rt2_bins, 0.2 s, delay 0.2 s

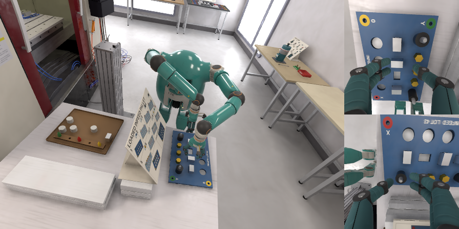R 399 130 147, 0 -1 -100, 98 22 0, 34, tips 0 -26 145, 12 25 146, -12 25 146. L 588 179 130, 0 -1 -100, 11 -99 1, 46, tips 0 32 145, 12 -31 147, -12 -31 146. Base. Camera 1229 50 969, -74 -4 -67, -19 97 15

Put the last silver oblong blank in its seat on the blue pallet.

0 117 95 141 128 128 148 185 128 128 128 128 129 128 128 128 128 128 128 128 128 128 128 162 128 128 128 128 128 128 128 128 128 128 128 128
